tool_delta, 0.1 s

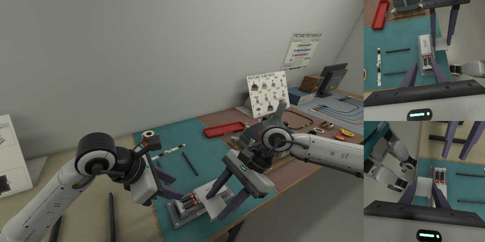R 104 441 217, -50 84 -21, -39 0 92, 51. L -21 398 247, 52 82 25, 44 0 -90, 46. Base. Camera 529, 0 54 84, 100 0 0

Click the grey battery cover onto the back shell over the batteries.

R501503504503500496491 L494501467499499500524 B500500500
